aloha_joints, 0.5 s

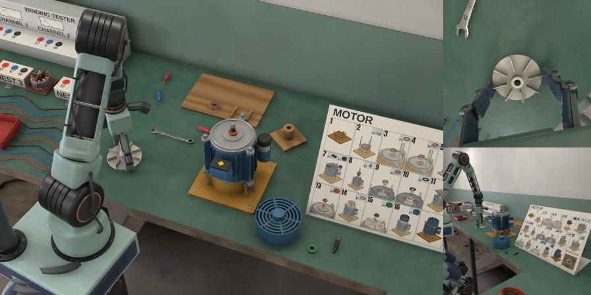R joints 5 26 33 129 -27 31 86, 365 148 18, 0 0 -100, -60 -80 0, 97. Torso joints 296. Camera -557 -752 1358, 58 36 -73, 51 -86 -2
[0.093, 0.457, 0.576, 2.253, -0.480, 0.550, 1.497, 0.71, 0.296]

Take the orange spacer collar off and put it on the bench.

[0.082, 0.464, 0.562, 2.257, -0.492, 0.537, 1.508, 0.82, 0.296]
